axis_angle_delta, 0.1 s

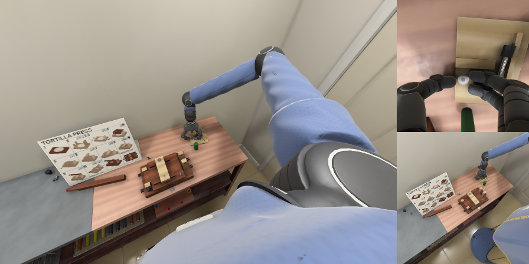R 707 -322 890, -1 -1 -100, -33 -94 1, 23, tips 0 -25 159, 15 21 160, -15 21 160. Base. Head -30 49. Camera 125 -46 1707, 57 -32 -76, -50 -87 0

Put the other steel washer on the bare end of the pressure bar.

position: -0.1 0.0 -0.1; rotation: 1.00 -0.05 -0.07 0.2; gripper: 2.2; thumb: 0.0 -0.2 0.0; index: 0.0 -0.4 0.0; middle: 0.0 -0.4 0.1
base: 0.0 0.0 0.0
